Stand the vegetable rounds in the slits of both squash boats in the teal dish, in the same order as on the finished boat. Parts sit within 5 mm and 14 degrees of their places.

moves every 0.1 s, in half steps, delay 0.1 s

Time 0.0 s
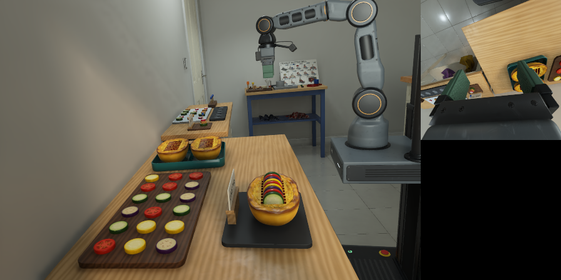C516 R562528572501600500478500402094e638478536

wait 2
Re500494500
R500502500e500486500
Re500480500
Re498476501
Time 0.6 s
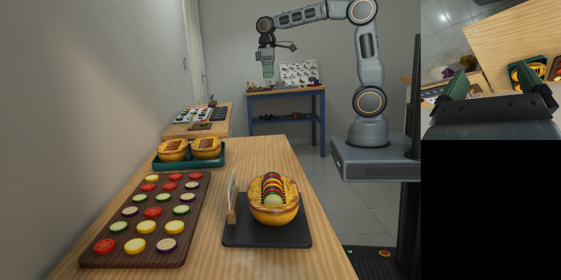C516 R562528572501600500478500402094e638477536

Re498470501
Re498466501
Re496464501
Re496462501
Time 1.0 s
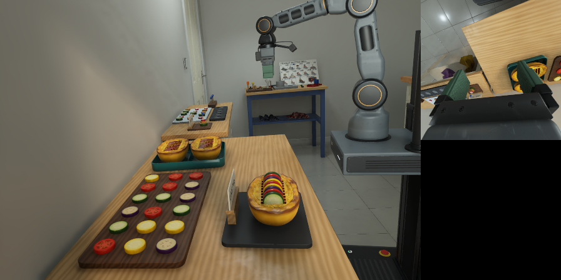C516 R562528572501600500478500402094e637470536

Re494460502
Re492460503
Re492460503
Re491460505
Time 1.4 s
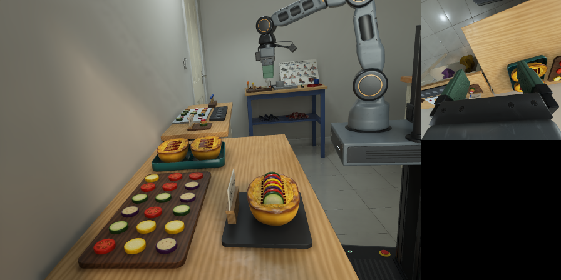C516 R562528572501600500478500402094e636462537

Re491462505
Re491466505
Re492470503
R500498500e492474503
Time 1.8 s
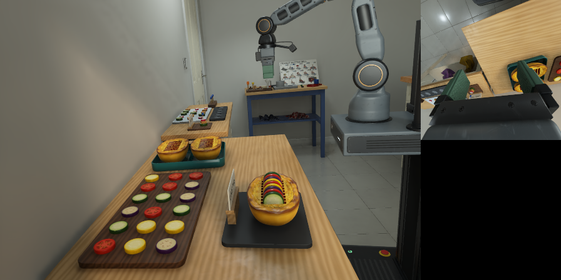C516 R562529572501600500478500402094e634453537

Re494480502
hold
Re498494501
hold
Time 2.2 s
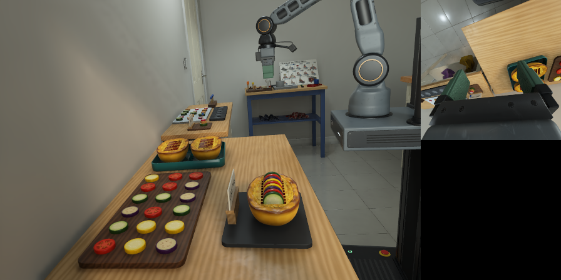C516 R562529572501600500478500402094e633449538

hold
hold
hold
B500500502
B500500508
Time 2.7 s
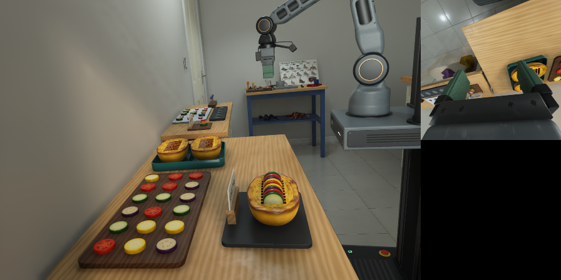C516 R562528572501600500478500402094e633449538

B500500519
B500500531
R499498498 B500500542
B500500551
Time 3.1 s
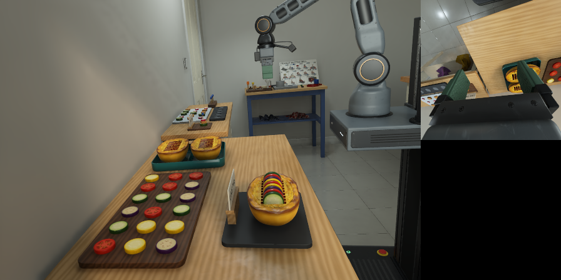C516 R559528565501600500485500401094e632449537

B500500559
B500500566
B500500570
R499500498 B500500574
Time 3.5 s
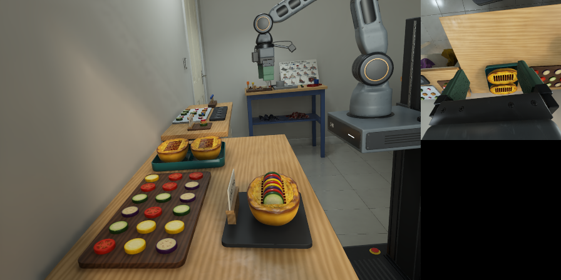C516 R554528545501600500504500400094e632449532

B500500578
B500500578
B500500577
B500500575
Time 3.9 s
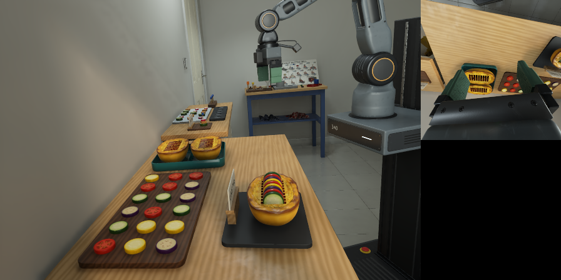C516 R553528520501600500527500404094e632449525

B500500571
B500500564
B500500558
R499500503 B500500549
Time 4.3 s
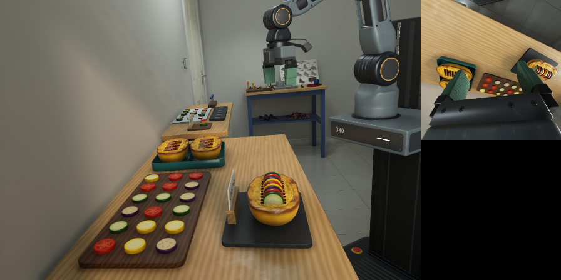C516 R558528498501600501547500411094e633449519

B500500540
B500500529
B500500519
B500500508
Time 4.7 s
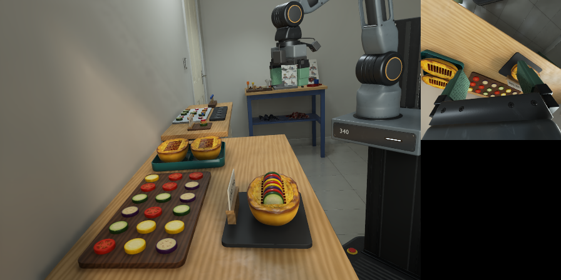C516 R562528487501600501556500417094e635449516

R499500503 B506500501
B517500499
B530500499
B541500499
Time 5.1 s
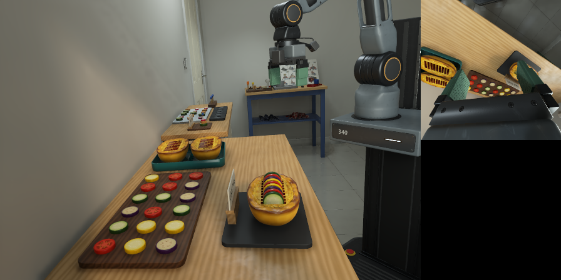C516 R558528484501600500557500418094e632449514

B550500499
B557500500
R499500498 B561500500
B563500500
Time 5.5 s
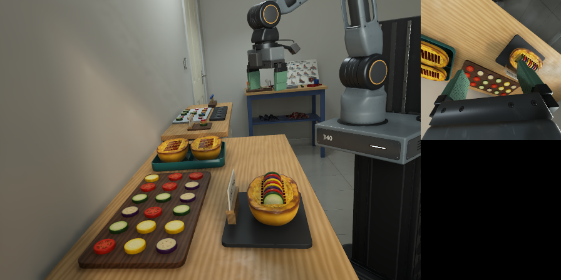C516 R539528471501600501557500418094e615449502

B561500500
B556500500
B548500500
B540500500
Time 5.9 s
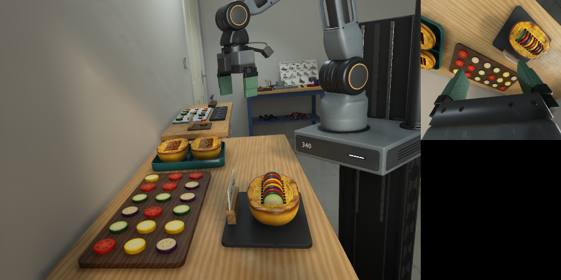C516 R517528456501600501557500418094e593449487

B529500500
B516500500
hold
hold
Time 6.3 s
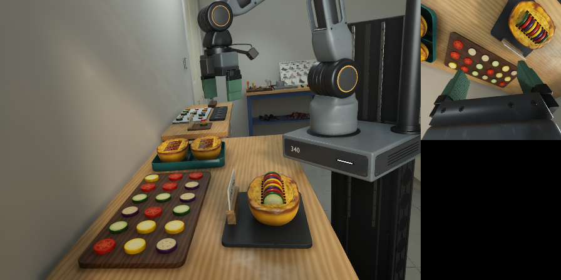C516 R508528450501600501557500418094e582449479

hold
hold
R496494499503510495464
R491486497506524492500
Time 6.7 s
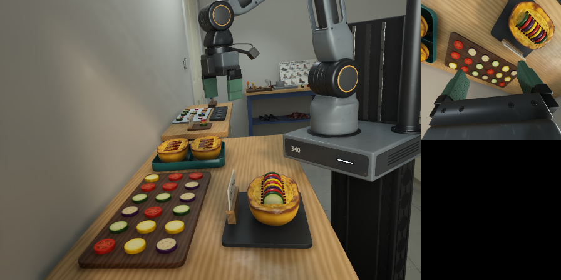C516 R509528450501600501556500417094e582449479

R471486495508536485500
R454490494508546480500
R439500495508552478500
R431512496505552477500
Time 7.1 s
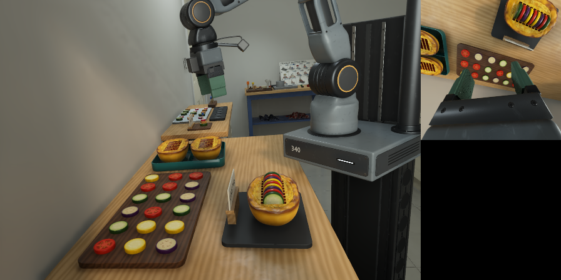C516 R501525449514599504529500404069e572451476

R429524496503550478500
R431532496499550477500
R437540494497552478500
R441546495497550478500
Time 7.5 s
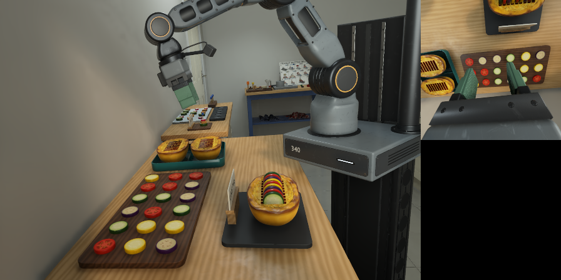C516 R488529448530595498495500400058e551461472

R446554495495550479500
R450558496491550480500
R456560496489552480500
R461564496487552481500
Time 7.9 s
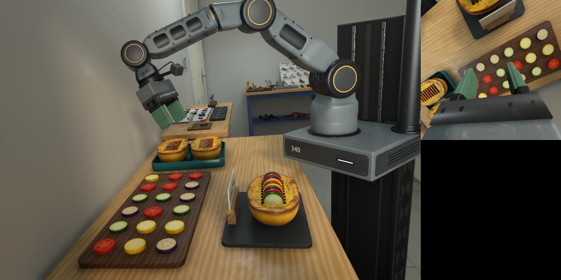C516 R474542447543588478453500412058e535476472

R465566497484550484500
R468568498485550486500
R472570499483552487500
R476570498481552487500
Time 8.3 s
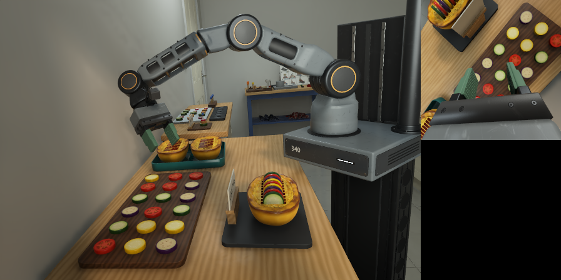C516 R467557446540578452423501437058e526488477

R479572501480552490500
R482572502478552492500
R486568503479552494500
R491560503480550496500
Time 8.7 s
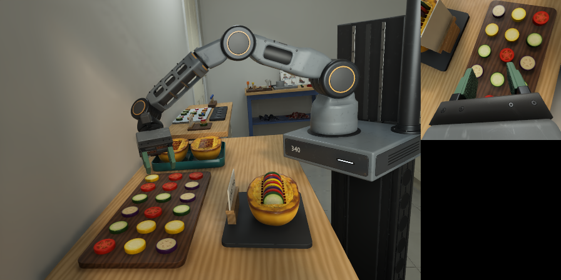C516 R462573446522566428404500471058e523494482

R494550502480546498500
R495540504483538499500
R497526503489522499500
R501516502496510501500
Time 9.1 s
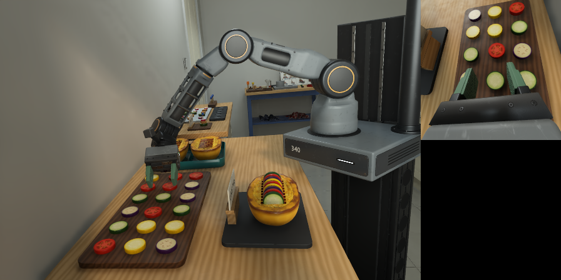C516 R461583447498555417400500503058e522496486

hold
R500500500500500500500
hold
hold
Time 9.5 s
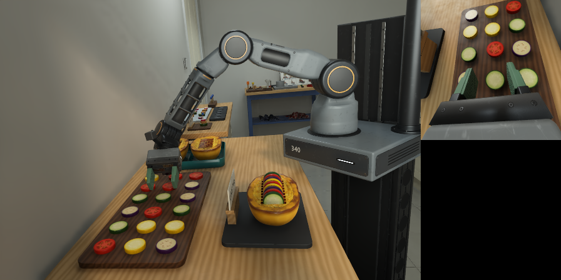C516 R461584447496554416400500505058e522497486

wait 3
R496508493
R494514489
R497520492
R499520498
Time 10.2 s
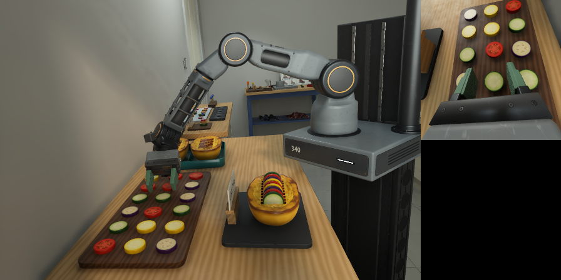C516 R460586446496554416400500505058e521498485

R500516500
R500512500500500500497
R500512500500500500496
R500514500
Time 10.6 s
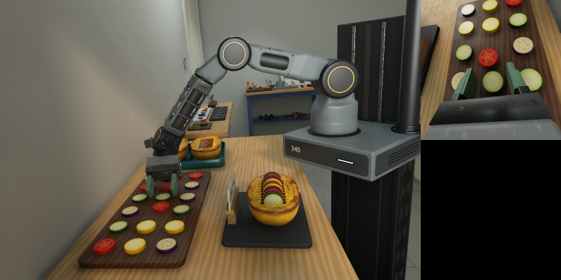C516 R460590445496554416400500505058e520501485

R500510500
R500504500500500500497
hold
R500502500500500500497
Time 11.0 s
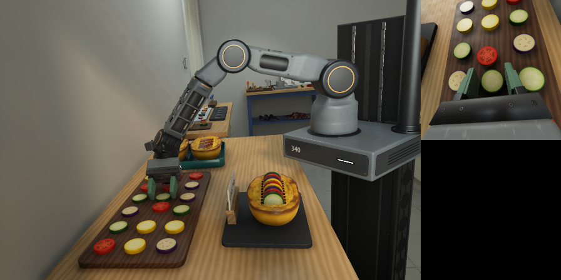C516 R460591445496554416400500505051e519503485

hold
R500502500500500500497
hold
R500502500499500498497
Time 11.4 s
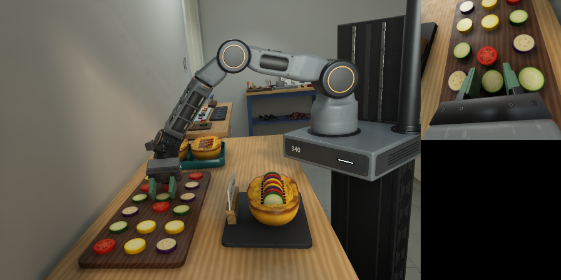C516 R460592445496554416400499505046e519503485

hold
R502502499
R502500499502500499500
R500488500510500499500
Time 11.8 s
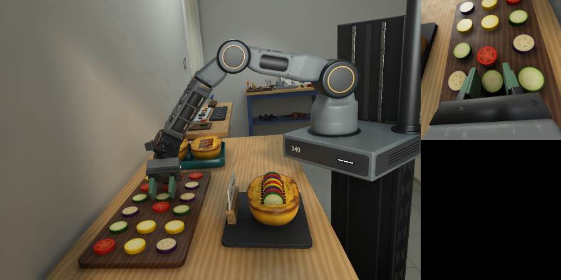C516 R460591445496554416400500505044e519503485

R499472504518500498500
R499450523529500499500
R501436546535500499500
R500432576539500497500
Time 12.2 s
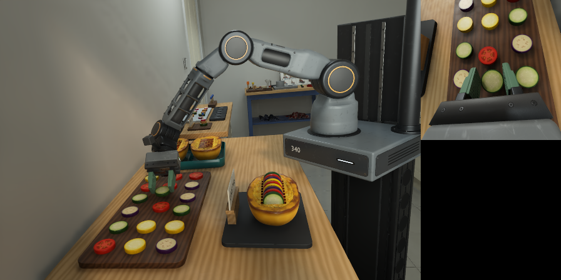C516 R460586448497565424400500505044e522495484

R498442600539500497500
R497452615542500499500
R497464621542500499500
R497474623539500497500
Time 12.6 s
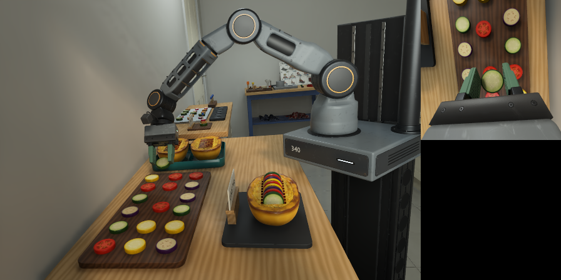C516 R460573468497585447400500505044e530482489

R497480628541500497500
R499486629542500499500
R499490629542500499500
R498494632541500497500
